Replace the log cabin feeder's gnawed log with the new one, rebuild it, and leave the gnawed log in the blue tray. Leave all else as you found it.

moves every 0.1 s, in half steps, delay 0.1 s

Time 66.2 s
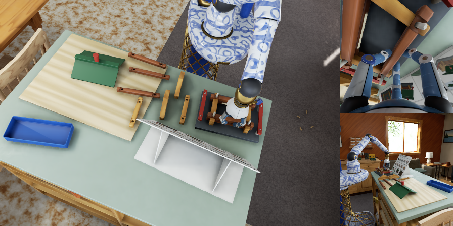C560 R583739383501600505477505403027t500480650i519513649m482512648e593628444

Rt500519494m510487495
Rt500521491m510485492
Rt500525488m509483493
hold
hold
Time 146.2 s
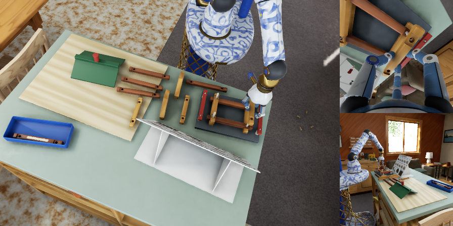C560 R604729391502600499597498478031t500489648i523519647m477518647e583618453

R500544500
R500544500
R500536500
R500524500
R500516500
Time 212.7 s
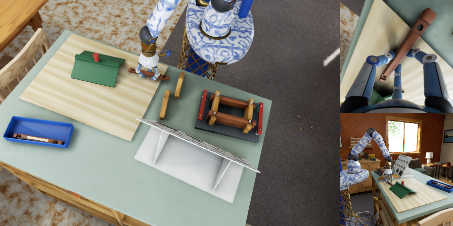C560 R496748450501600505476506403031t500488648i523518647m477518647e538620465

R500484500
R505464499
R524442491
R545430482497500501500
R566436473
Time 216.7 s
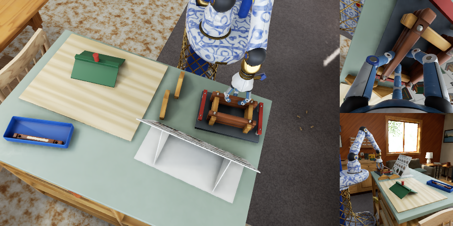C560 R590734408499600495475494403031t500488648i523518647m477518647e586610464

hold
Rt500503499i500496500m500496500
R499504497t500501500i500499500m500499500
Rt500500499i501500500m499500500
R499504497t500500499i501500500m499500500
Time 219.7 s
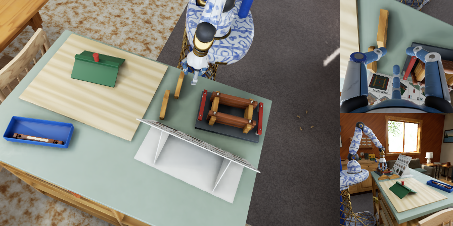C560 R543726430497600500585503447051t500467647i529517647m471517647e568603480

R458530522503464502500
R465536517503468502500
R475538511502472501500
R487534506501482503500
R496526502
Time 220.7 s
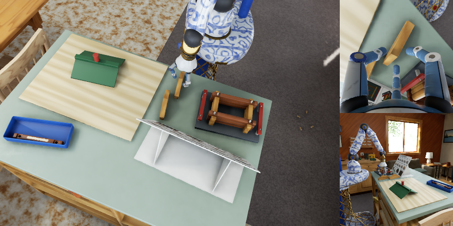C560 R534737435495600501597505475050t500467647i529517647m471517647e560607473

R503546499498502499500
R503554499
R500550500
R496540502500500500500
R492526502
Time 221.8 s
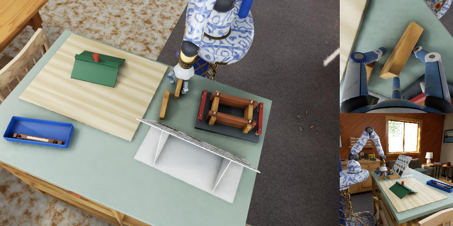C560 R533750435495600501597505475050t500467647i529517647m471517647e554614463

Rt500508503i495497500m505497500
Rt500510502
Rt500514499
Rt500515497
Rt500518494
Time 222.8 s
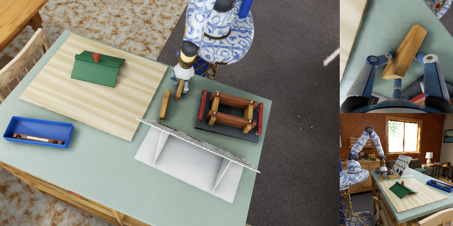C560 R533750435495600501597505475031t500489648i523519647m477519647e554614463

R500498500
R500482500
R505464499
R527444485
R550434469
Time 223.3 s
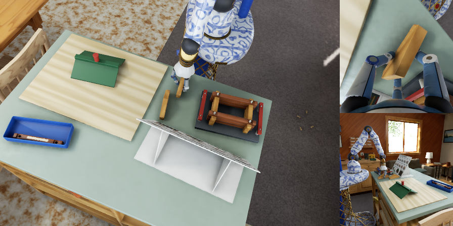C560 R533746435495600501597505475031t500489648i523519647m477519647e556612466

R569440457499500497500
R579450451
R584460447
R588466447500498496500
R589470445
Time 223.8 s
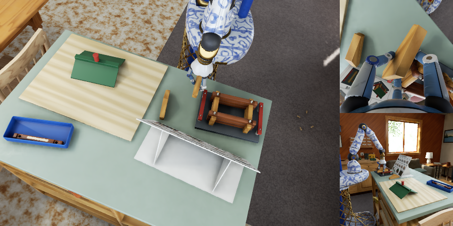C560 R551731424496600500597504475031t500489648i523519647m477519647e568606474

R587472444
R589478445499500497500
R592482444498500496500
R590484443498500496500
R591486442
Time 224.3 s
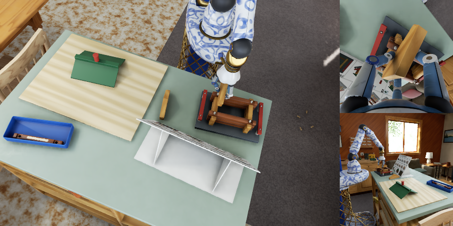C560 R575723409498600500597502475031t500489648i523519647m477519647e575607470

R591492442498500496500
R589500445499500495500e535524463
R581514452e535528460
R567528460
R536532477
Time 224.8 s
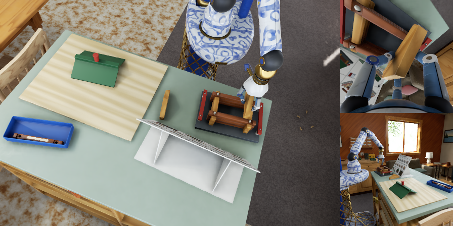C560 R599722394500600500597500475031t500489648i523519647m477519647e584613459

R511526493
R498514499
hold
hold
hold
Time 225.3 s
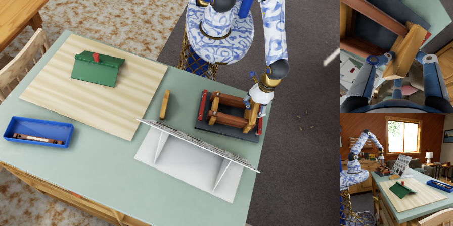C560 R604727391501600499597499475031t500489648i523519647m477519647e586617455

R499508502500498496500
R498512499500498493500
R498514499
R501514498500500496500
R504512498
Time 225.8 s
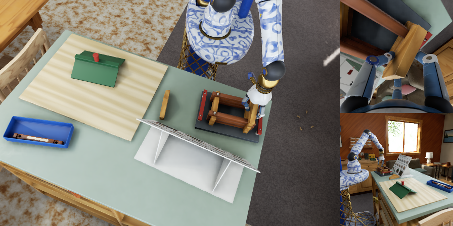C560 R604729391504600499597496476031t500489648i523519647m477519647e584617454

R502508497
R502508497
R502512497
R499514497
R498514499
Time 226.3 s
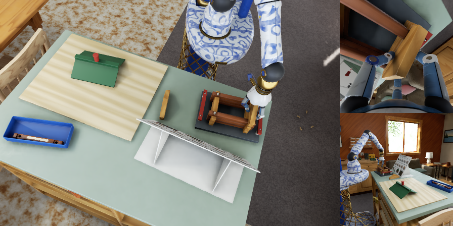C560 R604731390505600500597495476031t500489648i523519647m477519647e584618452

Ri500490498m499490499
Ri499486497m499486499
Ri497484496m501485499
Rt500520489i494483495m504483498
R501504498t500514493i492490496m507491498
Rt500505498i498496499m501496499
Rt500500499i501501501m499501500
R502504497t500499500i502501501m498501500
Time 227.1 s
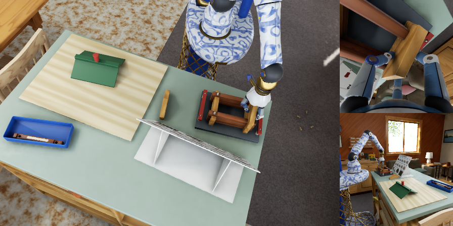C560 R604732390505600499597495476032t500488648i523520647m478519647e584619452

Rt500499499i503501500m497501500
R503502499t500499500i503501500m496501500
R504498500t500494499i505502499m494502499
R507482500t500483498i510502499m490502499
R508462498t500480497i509501499m491501499
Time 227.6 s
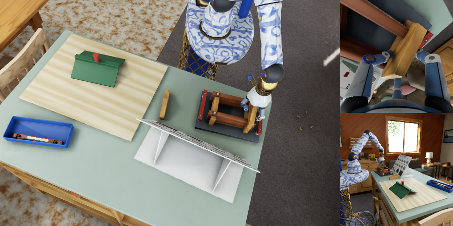C560 R605731390505600500597495476043t500482648i528522647m472521647e584619452

R504434500t500487499i505499500m495499500
R497412501t500496500i500498500m500498500
R484404504501500503500t500501501i498497500m502497500
R466412506i497497500m503497500
R436444511i496497500m504497500
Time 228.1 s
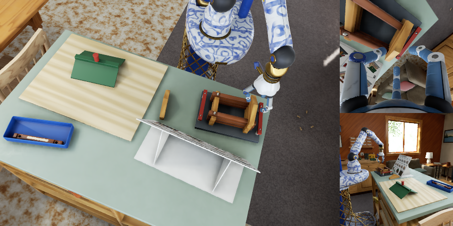C560 R604710390504600499597496476058t500467646i533520647m467520647e583613461

R405482517501500503500i496497500m504497500
R390506520502498504500
R390516520502498504500
R391524521
R394528520500500504500
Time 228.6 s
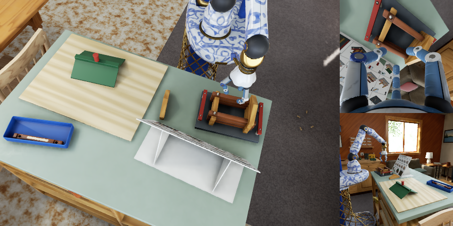C560 R578707395503600500597497477050t500467647i529517646m471517647e575608468

R394530520501500505500
R395534518501500505500
R395538518500498504500
R397540519500498504500
R398540520500500504500
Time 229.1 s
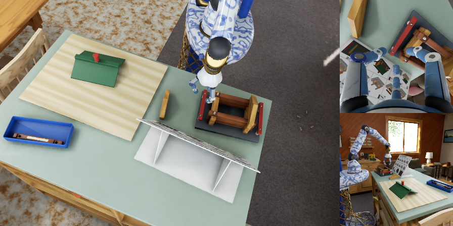C560 R549716401500600500598500478050t500467647i529517646m471516647e567609467

R398544520500500504500
R402548518500500504500
R405552517500500504500
R416558514500500504500
R433560512
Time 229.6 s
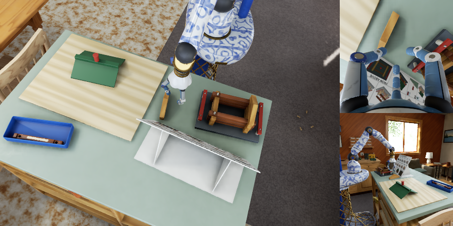C560 R523728406497600501598503478050t500467647i529517646m471516647e556614462

R464550507
R489534503
R502518501
hold
hold
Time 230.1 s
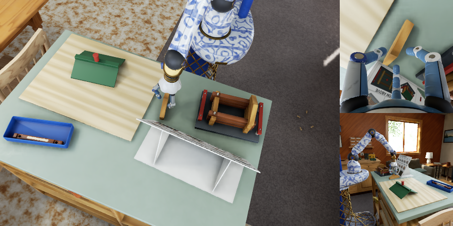C560 R516738407496600501598504478050t500467647i529517646m471516647e550619457

hold
hold
R500522500501498503500
R500542500502496504500e502516476
R500552500e499522474
R497548501e493520480
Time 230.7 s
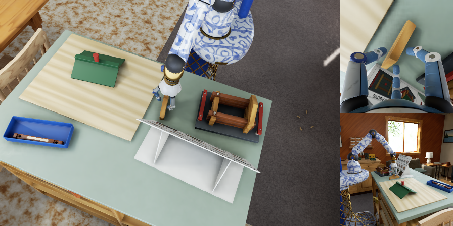C560 R516743407494600502598506480050t500467647i529517646m471516647e550621455

R495536501e492516486
R492526502
R495514501
hold
hold
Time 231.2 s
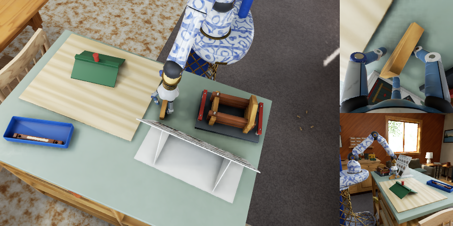C560 R515750407494600502598506480050t500467647i529517646m471516647e547626451

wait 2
Rt500509502i494497500m506497500
Rt500508503
Rt500508503
Rt500512500
Rt500515498
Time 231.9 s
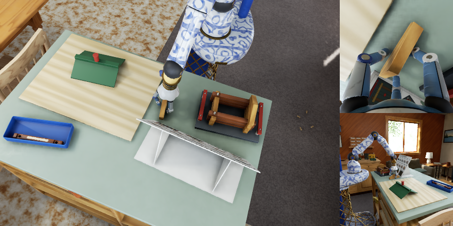C560 R515750407494600502598506480037t500475649i524514647m476514647e548626451

Rt500514497
Rt500518494i500498500m500498500
Rt500520492i499495500m500495500
Rt500522489i499491499m500492499
Rt500524486i499487498m500487498
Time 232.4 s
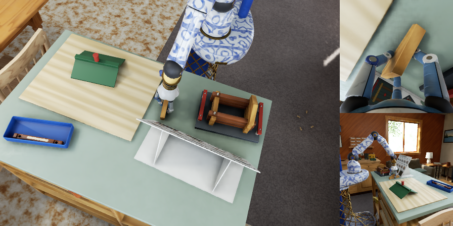C560 R515750407494600501598506480032t500487649i523518647m477518647e548626451

Rt500525484i497484497m502485497
Rt500525484i495483496m504484496
R500500500
R504484500
R514466499
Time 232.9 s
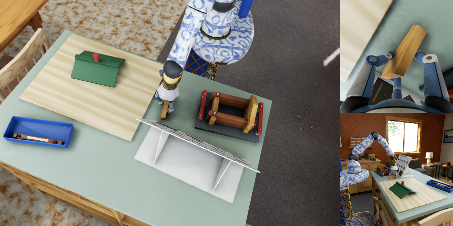C560 R515750407494600502598506480031t500488648i523518647m477518647e548626451

R545454494499502497500
R577450491
R594450489
R599452488499502497500
R599456488500502496500
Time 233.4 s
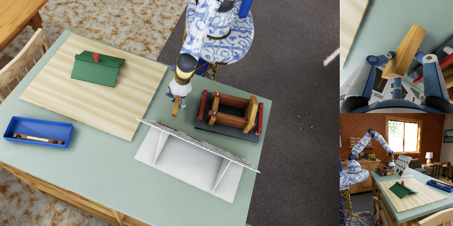C560 R529738406495600501598505479031t500488648i523518647m477518647e557617457

R599458488
R602460487500500496500
R602464487500502496500
R595476488
R582490490499502497500
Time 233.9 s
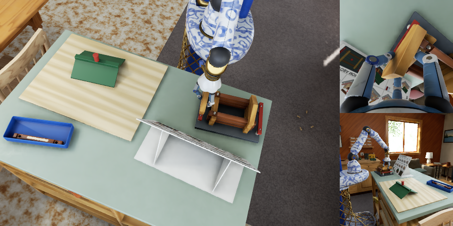C560 R556726402498600500597502478031t500488648i523518647m477518647e569611463

R551508492
R517518498
R500516500
hold
R500502500
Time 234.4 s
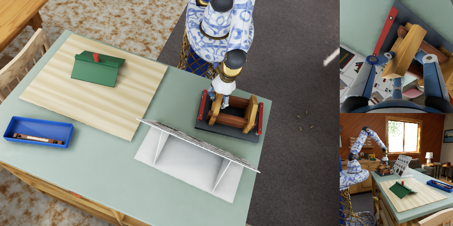C560 R568727400499600500597501477031t500488648i523518647m477518647e573611462

hold
R500502500501500498500
R498506499500500496500
R499510497500500493500
R499512497499500495500
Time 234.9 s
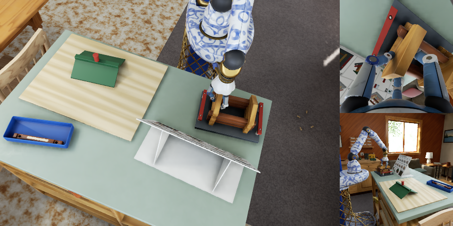C560 R568727400501600500597499477031t500488648i523518647m477518647e572612461

R501512498
R502510497
R502508497
R502510497
R501512498
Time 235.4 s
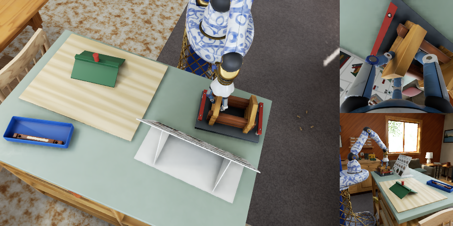C560 R568729399503600500597497477031t500488648i523518647m477518647e571613460

R501512498
R500514500
hold
hold
hold
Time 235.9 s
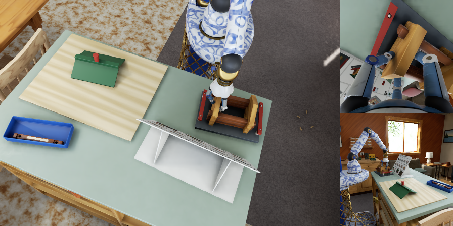C560 R568731400503600500597497477031t500488648i523518647m477518647e571613459

Rt500523487i500496500m500496500
Rt500511495i500498500m500498500
R504502498t500499500i500499500m500499500
Rt500498500i501499500m499499500
R505502499t500498500i502499500m498499500
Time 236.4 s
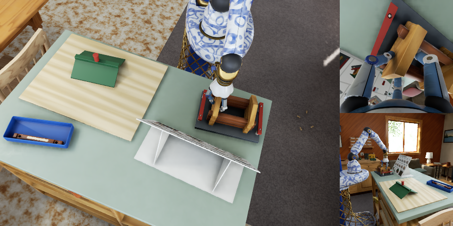C560 R568731399503600500597497477033t500486648i524520648m477519647e571613459

R505500499t500499499i502501500m497501500
R508484498t500498499i504502500m496502500
R508462498t500487498i508502499m492503499
R505434499t500481497i510502499m490502499
R499414502t500485498i507500499m493500499
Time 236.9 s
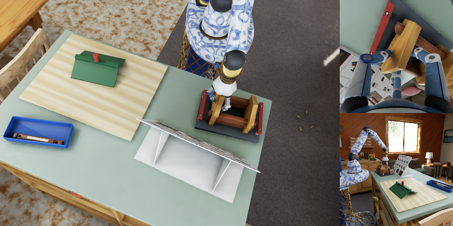C560 R570725399502600499597497477048t500476647i530521647m471521647e572612461

R484404507503506499500t500494500i502499500m498499500
R467410513503514499500t500501501i498498500m501498500
R439432522502524501500i497497500m503497500
R414456534502530501500t500501500i496497500m504497500
R402472538502530501500i496497500m504497500
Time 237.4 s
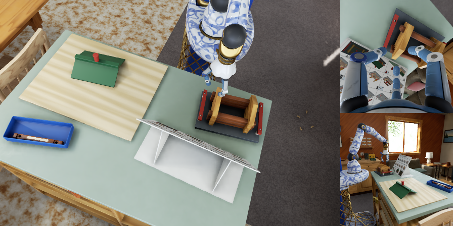C560 R560703403502600499593498464056t500467647i532519647m468519646e572605474

R398480541502530501500
R398486541502532501500
R400490542502532501500
R398494541502530501500
R398496541502530501500
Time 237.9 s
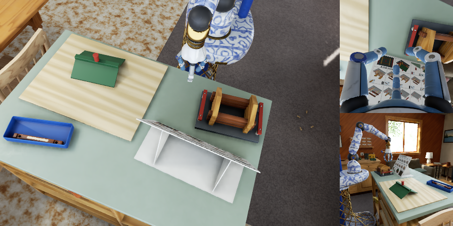C560 R533698414502600499579498439050t500467647i529516647m471516646e567603481

R398498541502532501500
R398500541502532501500
R398504541502530501500
R398506541501530503500
R397508542501532503500
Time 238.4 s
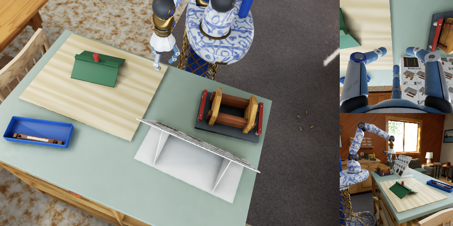C560 R506697425503600500559499419050t500467647i529516647m471516646e559605479

R397508542501532503500e463518476
R398512541501530503500
R399514539501530503500
R398516541500532500500
R398520541499532502500
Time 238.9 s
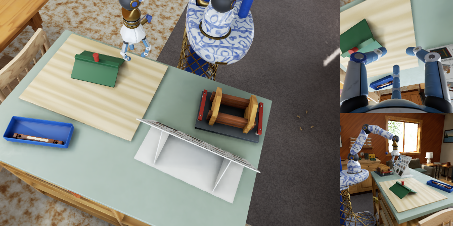C560 R478700436502600500533500406050t500467647i529516647m471516646e548611473

R401524540501530503500
R404528539501530503500
R403534541499532502500
R404542539499532502500
R410552536501530503500
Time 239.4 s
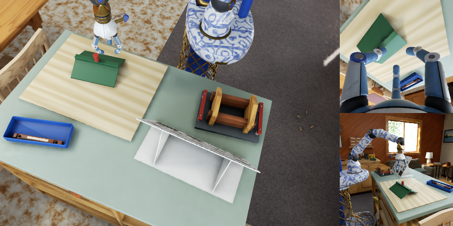C560 R452707448502600500504500400050t500467647i529516647m471516646e529623469

R418562531501530503500
R438572524499530502500
R459578516498526503500
R480562507498516503500
R496536500
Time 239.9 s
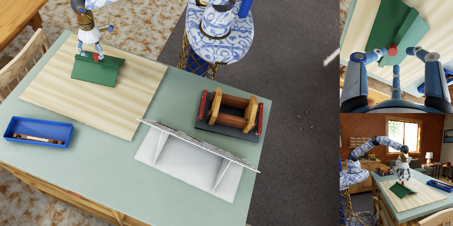C560 R435724455501600500479501402050t500467647i529516647m471516646e513641470

R503518499
hold
hold
hold
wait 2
R501520503502500501500
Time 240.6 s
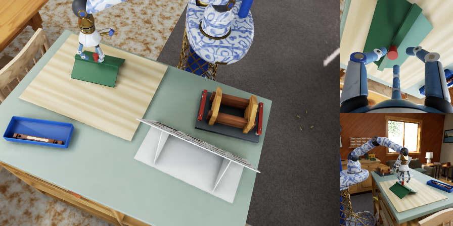C560 R435727454500600500478500403050t500467647i529516647m471516646e512642469

R500538504
R501546503
R501542503
R501532505
R502522508
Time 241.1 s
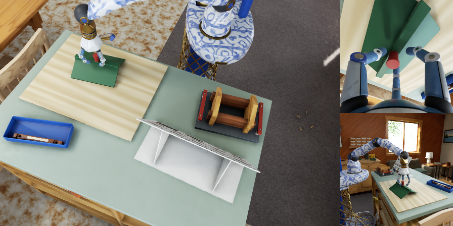C560 R435735455500600501478501403050t500467647i529516647m471516646e510645468

R500512507
hold
R500502500
hold
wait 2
Rt500509502i494497500m506497500
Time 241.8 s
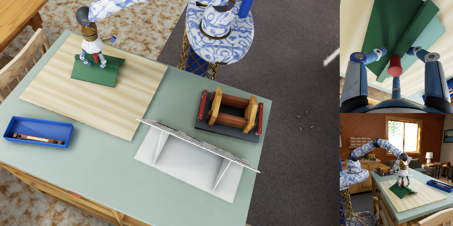C560 R435738456500600501478501403050t500467647i529516647m471516646e510646469

Rt500508503
Rt500508503
Rt500512500i495496499m505497500
Rt500515498i495495499m505496500
Rt500517496i495495499m505496500
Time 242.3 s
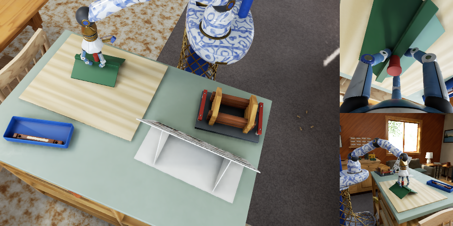C560 R435738456500600501478501403033t500479650i523514647m477514647e510646469

Rt500518494m504495499
Rt500521491i496493497m503494498
Rt500524489i497491497m502492497
Rt500526486i498490496m500490496
Rt500526485i499487496m499487496
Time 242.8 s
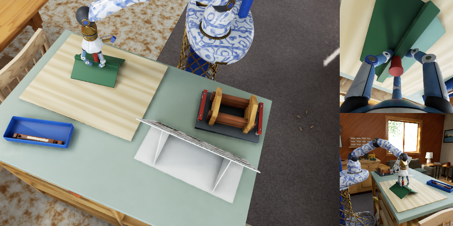C560 R435738456500600500478500403032t500484650i522516647m478516647e510646469

hold
R500498500
R503482499
R512464495
R544454484e543450485
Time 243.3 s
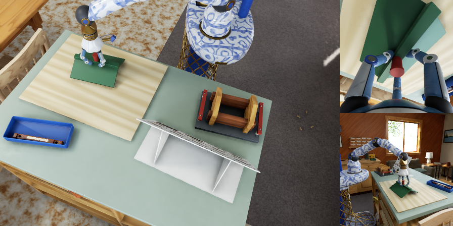C560 R436735456500600500478500403032t500485649i522517646m477517646e511645469

R577454470
R595460463
R599466460
R602470459
R605472459
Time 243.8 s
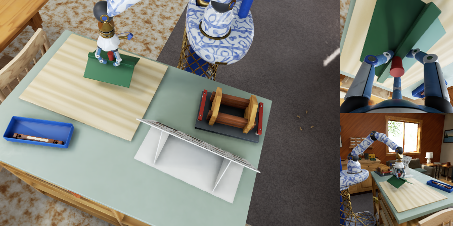C560 R457724448499600500478500403032t500485649i522518646m477517646e527628465

R604474460498500499500
R604476460
R604478460
R605478459
R605480459
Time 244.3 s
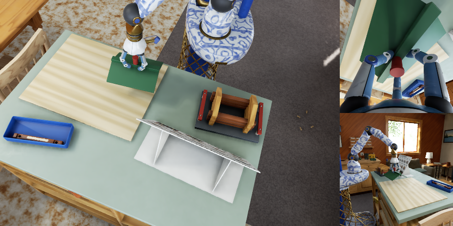C560 R484717437499600499477499403032t500485649i522518646m477517646e547614467

R605480459
R604480460
R602482459
R604482460499502497500
R604482460
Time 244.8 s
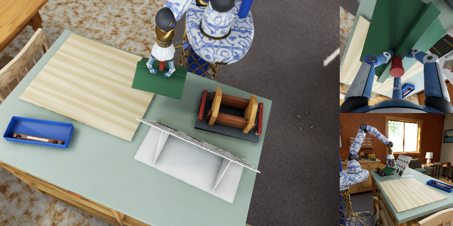C560 R512712426499600499477499403032t500485649i522518646m477517646e562607473

R604484460498500499500
R604486460
R602486459
R602486459
R604488460
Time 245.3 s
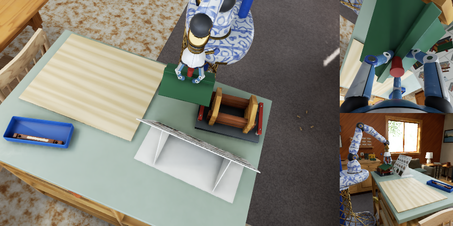C560 R539707415499600498477498403032t500485649i522518646m477517646e572604478

R604488460498500499500e531498499
R602488459
R604492460
R604496460
R604498460
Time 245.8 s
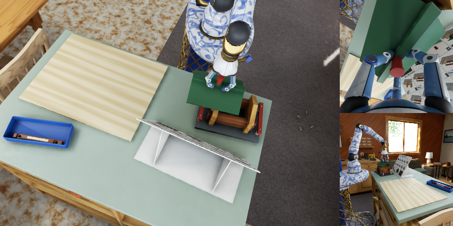C560 R567704404498600498476498403032t500485649i522518646m477517646e579604477

R594508464498500499500
R580518470
R547524483
R516524493
R500516500
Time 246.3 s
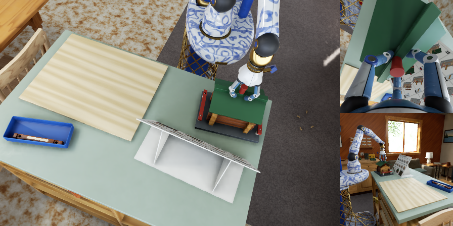C560 R587708396498600498476497403032t500485649i522518646m477517646e587607470

hold
R499502502
hold
hold
R498508499501500498500
R499516497
